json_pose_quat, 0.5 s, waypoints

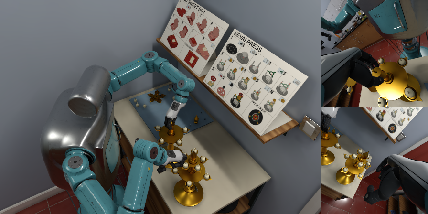R 428 -203 418, 0 0 -100, 90 44 0, 31, tips 16 15 107, 16 78 107, 6 43 74. L 422 136 301, 0 1 -100, 48 88 1, 31, tips 15 -23 125, 25 -69 125, 7 -69 125. Base. Camera 420 -787 1347, -4 70 -71, 100 5 -1
{"right": {"position": [0.428, -0.203, 0.418], "rotation": [0.001, 0.529, 0.849, -0.001], "gripper": 0.031, "thumb": [0.016, 0.015, 0.107], "index": [0.016, 0.078, 0.107], "middle": [0.006, 0.043, 0.074]}, "left": {"position": [0.422, 0.136, 0.301], "rotation": [0.000, 0.246, 0.969, 0.003], "gripper": 0.031, "thumb": [0.015, -0.023, 0.125], "index": [0.025, -0.069, 0.125], "middle": [0.007, -0.069, 0.125]}, "base": [0.000, 0.000, 0.000]}

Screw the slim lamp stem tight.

{"right": {"rotation": [-0.001, 0.533, 0.846, -0.002], "gripper": 0.030}, "left": {"position": [0.422, 0.135, 0.302], "rotation": [0.000, -0.248, 0.969, 0.000], "gripper": 0.032, "thumb": [0.016, -0.024, 0.125], "index": [0.024, -0.070, 0.125], "middle": [0.007, -0.071, 0.126]}}
